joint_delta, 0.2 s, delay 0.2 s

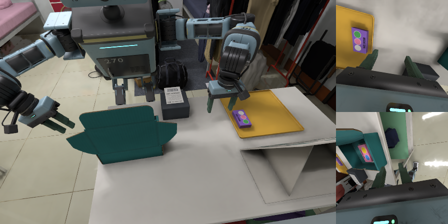R joints 112 49 -67 99 104 -86 50, 532 -188 120, -1 46 -89, 0 -89 -46, 35. L joints 142 63 -104 98 100 -92 34, 518 384 111, -1 -1 -100, 0 -100 1, 74. Torso joints 320. Base. Camera 960 132 586, -69 7 -72, 13 99 -3

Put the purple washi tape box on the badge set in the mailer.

R500500500500500500499500 L464582501425457509347500 B500500500
